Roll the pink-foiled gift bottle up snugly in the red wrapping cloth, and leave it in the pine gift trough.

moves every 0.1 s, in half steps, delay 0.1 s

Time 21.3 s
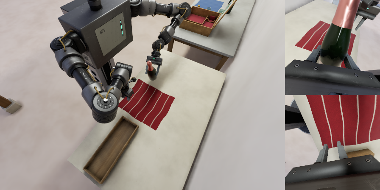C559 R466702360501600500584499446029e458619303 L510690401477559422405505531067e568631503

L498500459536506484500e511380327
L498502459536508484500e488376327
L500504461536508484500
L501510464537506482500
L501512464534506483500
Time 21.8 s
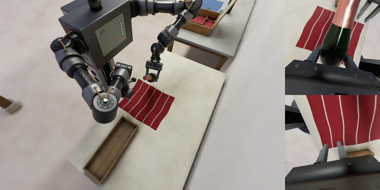C559 R466702360501600500584499446029e458619303 L510691391483583447408506539067e570603460

L501516464536506484500
L500516466536506484500
L501514464536508484500
L500516466534508483500
L501516464534508483500e420488410
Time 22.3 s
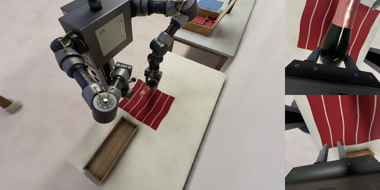C559 R466702360501600500584499446029e458619303 L511697381494597478412505546067e553589429

L500514466533508485500e422504417
L503512465533506485500e429526427
L501514468533506485500e433540434
L500512470531506486500e433542441
L500506477523504489500e444536456
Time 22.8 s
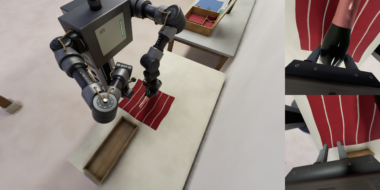C559 R466702360501600500584499446029e458619303 L511702373507599509415501553067e534592408

L499502485515504493500e458526469
L500498494
hold
hold
L499494502501500498500
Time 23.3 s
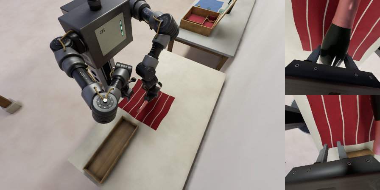C559 R466702360501600500584499446029e458619303 L511703370512598518416500555067e526598401

L500494500
hold
L500498500
L499516502e504526500
L499538502e507546498
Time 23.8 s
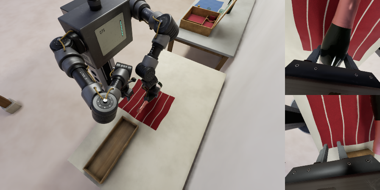C559 R466702360501600500584499446029e458619303 L511703370512598518416500555067e525598401

L499556502e505562498
L500560500e503570499
L499546502e502554501
L499526502e498526499
L498512499
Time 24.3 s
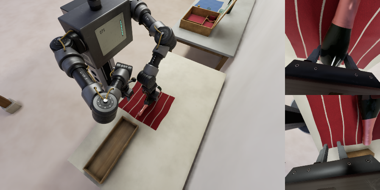C559 R466702360501600500584499446029e458619303 L512717370512597519416500555067e526614401

L497508501
L500504500
L500502500
hold
hold
L500496500
